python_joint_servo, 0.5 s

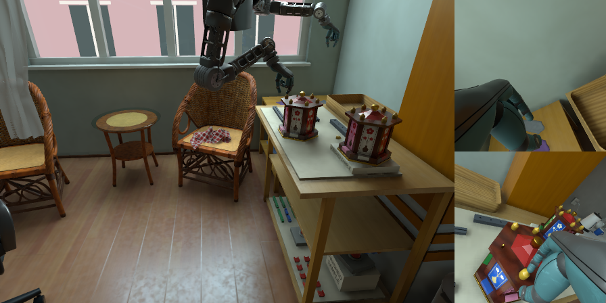R joints -14 13 -58 128 -40 -95 65, 269 -23 1000, 0 0 -100, 96 -27 0, 14, tips 15 27 124, 16 67 125, 7 44 74, -10 40 66. L joints -19 79 15 100 54 -59 44, 500 596 1147, 0 0 -100, -87 -50 0, 14, tips 15 -26 124, 15 -68 126, 6 -44 74, -10 -40 66. Torso joints 553. Base. Camera 353 -1399 1375, -23 85 -47, 97 26 0
right.servo_j([-0.237, 0.234, -1.006, 2.228, -0.695, -1.662, 1.132])
right.gripper.move(0.014)
right.move_thumb(0.015, 0.027, 0.124)
right.move_index(0.016, 0.067, 0.125)
right.move_middle(0.007, 0.044, 0.074)
right.move_ring(-0.010, 0.040, 0.066)
left.servo_j([-0.326, 1.374, 0.255, 1.743, 0.937, -1.032, 0.773])
left.gripper.move(0.014)
left.move_thumb(0.015, -0.026, 0.124)
left.move_index(0.015, -0.068, 0.126)
left.move_middle(0.006, -0.044, 0.074)
left.move_ring(-0.010, -0.040, 0.066)
torso.move(0.553)
base.move(0.000, 0.000, 0.000)

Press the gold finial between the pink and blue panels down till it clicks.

right.servo_j([-0.243, 0.249, -1.001, 2.205, -0.658, -1.649, 1.147])
right.move_thumb(0.015, 0.026, 0.124)
right.move_index(0.014, 0.068, 0.126)
right.move_ring(-0.010, 0.040, 0.065)
left.servo_j([-0.334, 1.366, 0.269, 1.746, 0.934, -1.039, 0.767])
left.move_index(0.015, -0.067, 0.126)
